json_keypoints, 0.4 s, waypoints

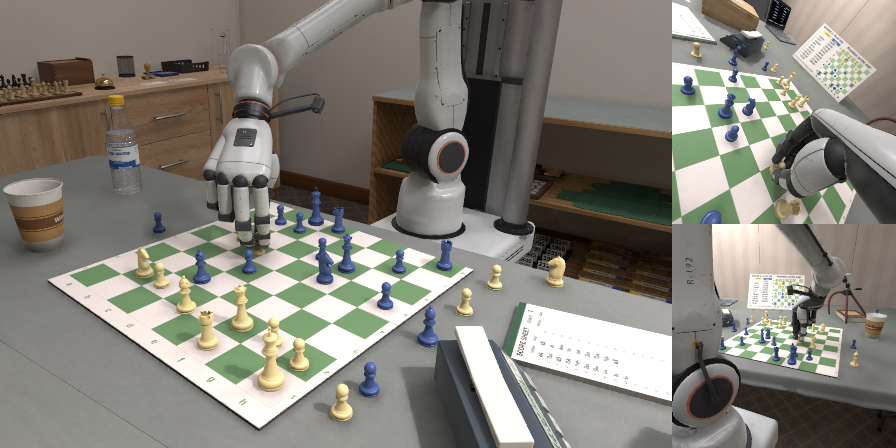R 523 -71 41, -1 0 -100, 81 58 0, 5, tips 21 52 177, 34 77 178, 9 79 178, -14 57 94, -30 55 85. Base. Camera 1100 576 415, -71 -59 -38, -64 77 2
{"arm": {"points": [523.8, -70.7, 160.6, 513.1, -78.0, 40.6, 533.2, -63.5, 40.5], "thumb": [21.4, 52.0, 176.6], "index": [34.1, 77.1, 178.3], "middle": [8.7, 79.1, 178.0], "ring": [-13.8, 57.1, 93.8], "little": [-29.9, 55.5, 84.6]}, "base": [0.0, 0.0, 0.000]}

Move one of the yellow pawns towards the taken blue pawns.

{"arm": {"points": [524.3, -71.5, 164.8, 515.5, -77.5, 44.9, 531.8, -65.8, 44.8], "thumb": [22.3, 58.6, 174.3], "index": [33.3, 74.5, 177.0], "middle": [8.8, 76.7, 176.7], "ring": [-13.8, 57.1, 89.8], "little": [-29.4, 55.5, 80.5]}, "base": [0.1, 0.0, 0.000]}
